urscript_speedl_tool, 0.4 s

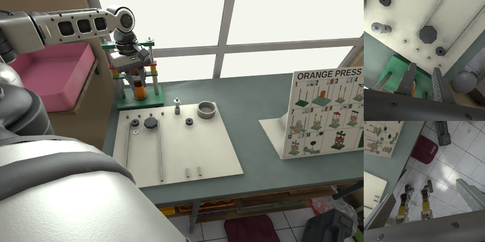R 466 134 131, 0 100 0, 75 0 -66, 110. L -156 364 501, 6 100 -7, -86 2 -51, 30. Base. Head 41 48. Camera 541, 0 74 67, 100 0 0

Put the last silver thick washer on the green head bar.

speedl(in_tool([0.000, 0.000, 0.000, 0.00, 0.00, 0.00]), a=5) # right
rq_move(0) # right
speedl(in_tool([0.072, 0.108, 0.171, 0.04, 0.09, -0.44]), a=5) # left
rq_move(186) # left
set_base([0.000, 0.000, 0.000])
set_head([0.00, 0.00])
